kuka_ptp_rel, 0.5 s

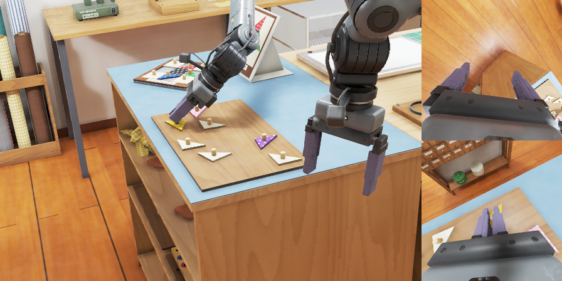R joints 32 36 -95 83 30 -58 -96, 483 -231 38, 69 -23 -68, -31 -95 0, 11. L joints 16 73 -35 102 -67 -21 -42, 387 455 179, 13 -2 -99, 55 -83 9, 94. Torso joints 665. Base. Camera 815 1188 653, -26 -86 -43, -95 32 -7

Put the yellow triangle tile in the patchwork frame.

R: PTP_REL {A1 1.15, A2 3.81, A3 -0.51, A4 5.70, A5 1.62, A6 -1.83, A7 -1.22}
R: GRIP(0.5)
L: PTP_REL {A1 -0.05, A2 -0.04, A3 -0.03, A4 0.06, A5 0.04, A6 -0.04, A7 0.06}
